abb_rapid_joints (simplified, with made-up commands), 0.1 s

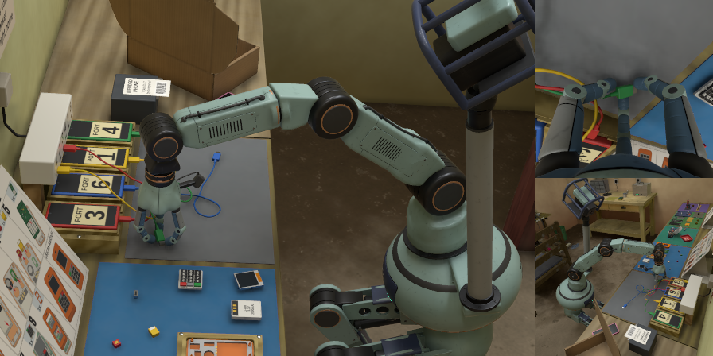R joints -17 33 54 -4 80 -73, 609 169 16, 0 0 -100, 0 100 0, 25, tips 0 -21 147, 21 12 146, -14 8 147. Torso joints 20. Base. Camera 556 1529 1227, -9 -79 -61, -99 5 9
MoveAbsJ [-16.9,32.9,53.6,-3.9,79.8,-72.9], v10, fine, tool0;
g_MoveTo 25.0;
Set_thumb [0.0,-21.3,146.9];
Set_index [21.3,12.5,146.5];
Set_middle [-13.7,7.6,146.7];
Set_torso [19.9];
Set_base [0.0,0.0,0.0];

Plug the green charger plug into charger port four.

g_MoveTo 22.2;
Set_thumb [0.0,-21.5,146.7];
Set_index [21.4,12.6,146.4];
Set_middle [-9.2,5.7,146.7];
Set_base [0.2,0.0,0.0];
